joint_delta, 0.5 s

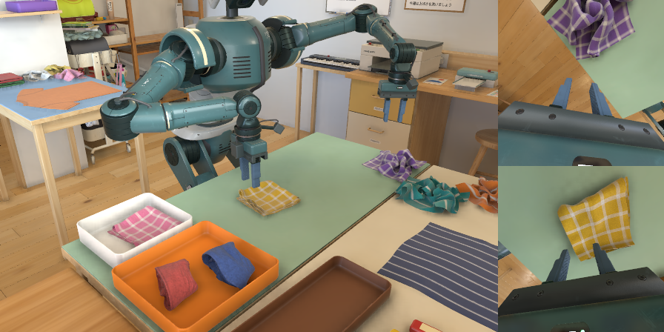R joints 53 67 -63 131 -106 91 -13, 335 -248 53, 3 3 -100, 96 -28 2, 44. L joints 114 54 -123 100 103 -75 -11, 468 295 119, -1 0 -100, -77 -63 1, 35. Torso joints 293. Base. Camera 1028 -982 565, -62 66 -42, 73 69 -1

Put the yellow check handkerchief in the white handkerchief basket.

R478473464496430492440500 B500500500
